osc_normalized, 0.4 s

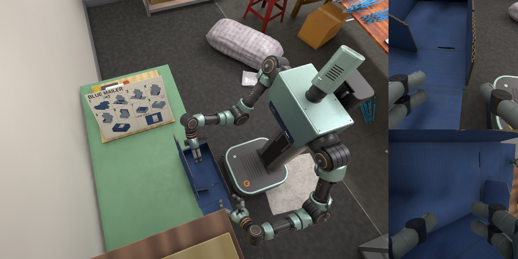R 537 -28 857, 1 59 -81, 0 81 59, 37, tips 0 -27 145, 12 28 146, -12 28 146. L 445 227 798, 13 -82 -56, -99 -12 -6, 61, tips 0 39 145, 12 -39 146, -12 -38 146. Base. Camera 695 320 2038, -16 -40 -90, -94 33 2

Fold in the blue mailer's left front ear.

[0.002, 0.080, -0.371, -0.030, 0.136, 0.089, 0.41, 0.000, 0.000, 0.000, 0.000, 0.000, 0.000, 0.000, 0.000, 0.000, -0.031, -0.190, -0.082, 0.000, 0.000, 0.000, 0.03, 0.000, 0.000, 0.000, 0.000, 0.000, 0.000, 0.000, 0.000, 0.000, 0.000, 0.000, 0.000]
